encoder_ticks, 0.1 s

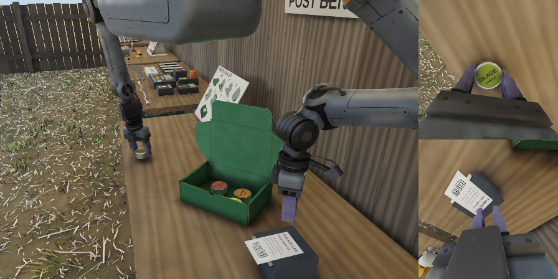R joints 32 42 -88 120 -74 -55 39, 180 -160 143, 0 -1 -100, 87 50 -1, 22. L joints 26 75 -107 81 2 -11 -59, 177 582 30, 19 10 -98, 46 -89 0, 55. Torso joints 658. Base. Camera -356 -536 611, 57 72 -40, 78 -63 -2
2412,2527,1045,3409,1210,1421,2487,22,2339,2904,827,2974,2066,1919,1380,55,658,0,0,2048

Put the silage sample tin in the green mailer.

2412,2530,1045,3410,1210,1421,2486,22,2354,2951,839,3088,2043,1853,1362,50,658,0,0,2048
